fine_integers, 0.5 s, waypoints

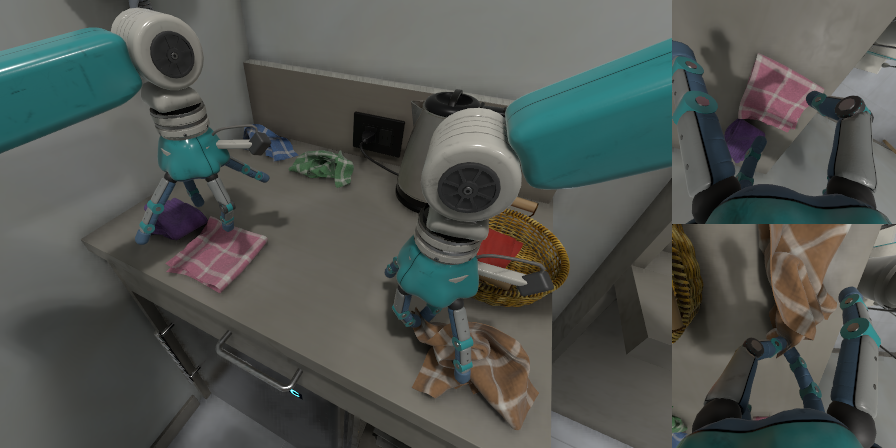R 395 -37 187, 0 0 -100, -57 82 0, 0, tips 0 -6 123, 75 0 122, 0 8 123, -76 0 122. L 475 275 235, 0 -1 -100, -51 -86 1, 67, tips 0 40 123, 97 0 108, 0 -40 123, -96 0 108. Base. Head 13 41. Camera 158 18 531, 73 16 -66, 22 -98 0
39532,-3669,18724,-9454,29915,-46,5,0,-557,12275,7547,0,12194,0,788,12348,-7601,0,12218,47481,27497,23493,30217,-8363,-28,6654,0,3998,12319,9669,0,10815,0,-3996,12331,-9606,0,10849,0,0,0,2185,7212

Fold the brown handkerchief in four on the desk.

39468,-3646,20351,-9211,30030,-44,0,0,270,11815,7535,0,12201,0,-517,11588,-7564,0,12241,47497,27493,23481,30216,-8364,-28,6699,0,3949,12245,9667,0,10829,0,-4012,12321,-9597,0,10877,33,2,0,2207,7221
